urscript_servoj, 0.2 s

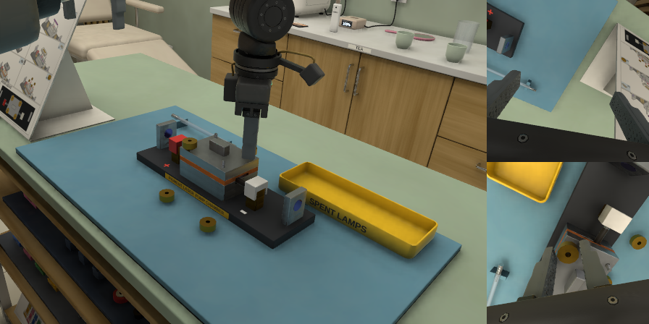R joints 107 26 -119 79 -72 19 28, 609 -274 950, 0 0 -100, -91 -41 0, 29. L joints 121 -7 -128 54 -75 48 147, 626 70 1098, 0 0 -100, 0 100 0, 110. Torso joints 714. Camera 50 -554 1258, 78 40 -48, 49 -87 7
servoj([1.8745, 0.4508, -2.0809, 1.3797, -1.2522, 0.3364, 0.4881]) # right
rq_move(187) # right
servoj([2.1073, -0.1206, -2.2300, 0.9409, -1.3165, 0.8454, 2.5596]) # left
rq_move(0) # left
set_torso([0.714])

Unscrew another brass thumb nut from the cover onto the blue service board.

servoj([1.8604, 0.4557, -2.0472, 1.3739, -1.2805, 0.3199, 1.0626]) # right
servoj([2.1075, -0.1220, -2.2318, 0.9388, -1.3167, 0.8479, 2.5582]) # left
